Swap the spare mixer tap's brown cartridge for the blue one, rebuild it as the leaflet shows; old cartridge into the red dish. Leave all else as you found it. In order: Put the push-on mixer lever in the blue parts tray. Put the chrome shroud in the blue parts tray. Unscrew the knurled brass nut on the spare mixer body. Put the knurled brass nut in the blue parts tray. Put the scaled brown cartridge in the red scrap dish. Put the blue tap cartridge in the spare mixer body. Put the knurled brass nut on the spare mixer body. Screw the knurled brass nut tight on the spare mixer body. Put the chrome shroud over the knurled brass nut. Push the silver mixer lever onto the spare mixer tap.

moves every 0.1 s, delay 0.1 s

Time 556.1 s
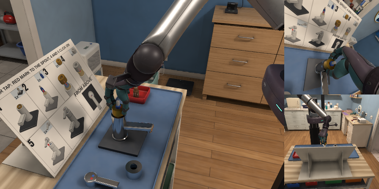C534 R481618405499600499444501583034t513520624i524569625m506569625r490540559l479539554e549516433

R501499499500576499500i499492498l500501498
R501499499500576499500
R501499499500576499500
R500499499500576499500t508523494r499501499l500501499
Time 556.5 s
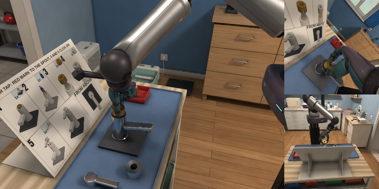C534 R481618405499600499522501597034t512521624i523569625m506569625r490541557l479540552e540527423

R500500499500576499500
R500500500499576499500
R500499501499576499500t507521495i499488497m500489496r500502499l500501500
R500499501499576500500
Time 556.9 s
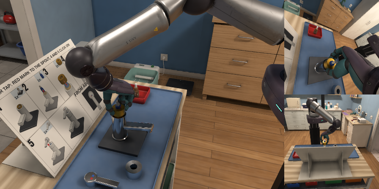C534 R481618404499600500586501551034t515523624i523571625m506570625r490542556l478541551e535539420

R500500502499576500500e502526526
R500500502499576500500
R500500502498577500500
R500500502498577500500e528510564
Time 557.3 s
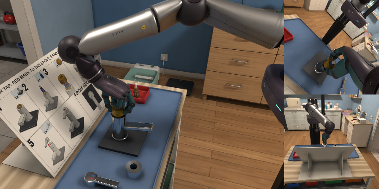C534 R481618404499600501596501473034t516522624i524571625m506570625r490543556l478542551e537545430

R500500502498577500500e539515575
R500499502498577500500t503521495e549514578
R500499502498577500500e556509574
R501499502498577501500
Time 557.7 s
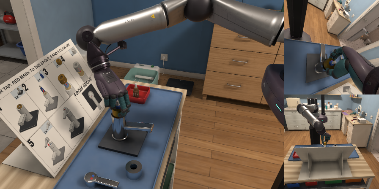C534 R481618404500600502546501411033t516522624i524571625m506570625r490543556l478542551e549548452

R501499502498577501500
R501499501498577501500
R501499501498571501500
R502499501498561502500
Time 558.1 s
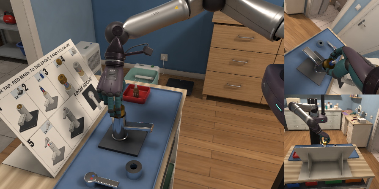C534 R480618405501600501467502406034t516522624i524571625m507569625r490543556l478542551e565537464

R502499501498545502500
R502499501498527502500
hold
R501499500
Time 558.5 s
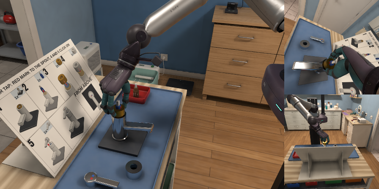C534 R481618405500600500428500431034t516522624i524571625m507570625r490543556l478542551e568524461

R501499500500502501500
hold
Rt502521494m499490497
hold
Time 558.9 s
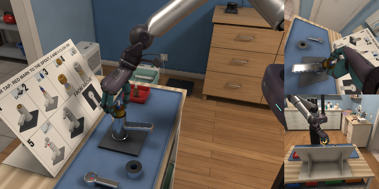C534 R481618405500600499426499433034t516522624i524571625m507570625r490543556l478542551e568523460

Rt501511498i499494499m500495499
R501499500500500500500t501500500i500499500m501500500
Rt500498500i500502500m501502500
Rt500496500i500504500m500504500
Rt500495500i500505500m500506500r500499502l500499501
Ri500505500r500496503l501497503
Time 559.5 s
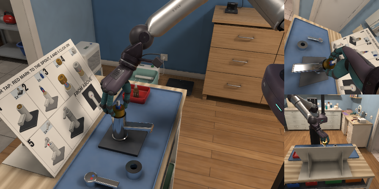C534 R481618405500600500426500433042t516518624i524575625m507574625r490543556l478542551e568523460

Rt499498500i500502500r500499505l500499504
Rt499500500r500499504l501499503
Rt499501500r500500507l500501504
Rr500499505l501499505
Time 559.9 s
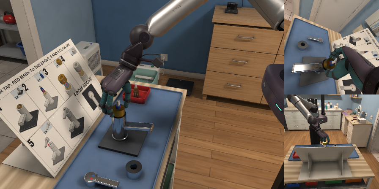C534 R481618405500600499426499433046t515516624i524577625m507577626r490541562l478540555e568523460

R501499499500493500500r500500504
R501499499500479500500
R501500500500462500500r500500501
R501500501500445500500
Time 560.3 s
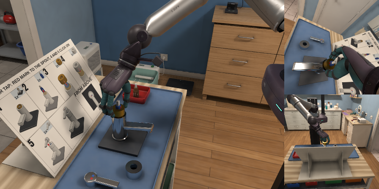C534 R481618405500600500438500421046t515517624i524577625m507577626r490540566l479539559e568530464

R501500501500434500500
R501499500500427500500
R501499499499425500500
R502499498499424500500
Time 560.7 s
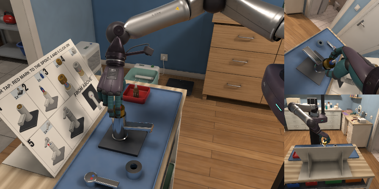C534 R480618405499600501506501400046t515517624i524577625m507577626r490540566l479539559e557548460

R502499498500424500500
R502499498500424499500
R502498499501424499500
R502498499501424499500
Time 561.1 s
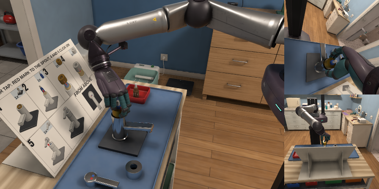C534 R480619405499600499577500436046t515517624i524577625m507577626r490540566l479539559e542553442

R501498498501424500500e472488440
R501497498502424500500e482473448
R501497499502424500500e489460455
R501497500502424500500e497452464
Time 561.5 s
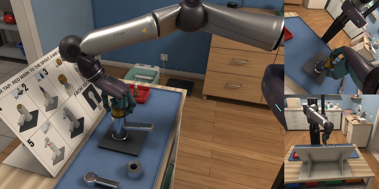C534 R480619404499600498599501512046t515517624i524577625m507577626r490540566l479539559e535547426

R501497501502424500500
R501498502502424500500
R501498502501424500500
R501499502501424500500
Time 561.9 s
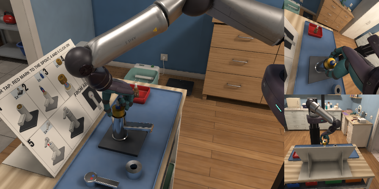C534 R480619405499600499559501581046t515517624i524577625m507577626r490540566l479539559e537533422

R502498501501424500500
R502499500501424501500
R502498499501424501500
R502499499500424501500
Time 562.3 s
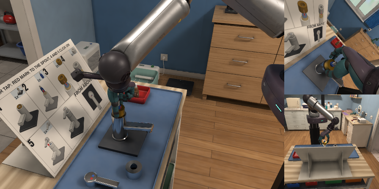C534 R480618405500600499481501598046t515517624i524577625m507577626r490540566l479539559e545520428

R502499499500424500500
R503499499500425500500
R503499500500425501500e540487544
R503499500500426501500
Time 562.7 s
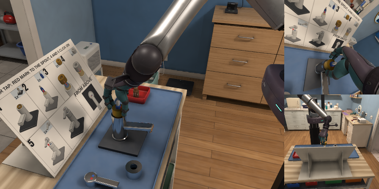C534 R480619405501600500416501554046t515517624i524577625m507577626r490540566l479539559e557513440

R502499500500432501500e533498537
R502498500499442501500
R500498501499456502500
R498497502498472502500
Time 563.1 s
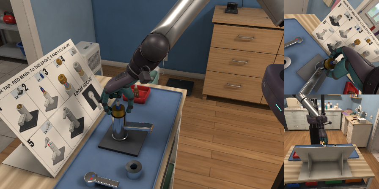C534 R481619404501600501401502490046t515517624i524577625m507577626r490540566l479539559e565512449

hold
R499498501
hold
hold
